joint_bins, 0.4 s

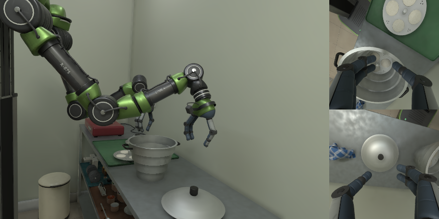R joints 5 35 86 -29 -98 -134, 663 -320 264, -5 8 -100, -48 87 9, 55, tips 0 -37 146, 12 36 147, -12 36 147. L joints -25 17 107 -31 -102 -131, 536 62 215, -6 -6 -100, 80 60 -8, 36, tips 0 27 145, 12 -26 146, -12 -26 147. Torso joints 695. Base. Camera 318 -1033 464, 28 95 -13, 96 -27 7

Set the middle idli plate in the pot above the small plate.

128 128 128 128 128 128 112 128 128 128 128 128 128 128 128 128 154 104 144 131 137 129 73 128 128 128 128 128 128 128 128 128 128 128 128 128
